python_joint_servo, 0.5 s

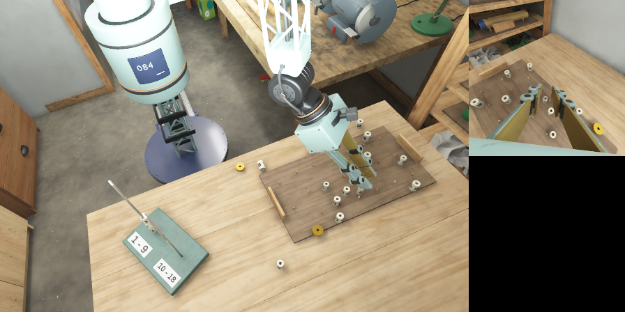R joints -26 58 114 -15 -34 3, 818 443 98, 51 42 -75, 63 -77 0, 28. Torso joints 240. Camera 1100 46 805, -57 12 -81, 36 93 -12
arm.servo_j([-0.459, 1.016, 1.988, -0.266, -0.588, 0.048])
arm.gripper.move(0.028)
torso.move(0.240)

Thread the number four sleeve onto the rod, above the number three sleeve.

arm.servo_j([-0.454, 1.028, 1.985, -0.278, -0.606, 0.055])
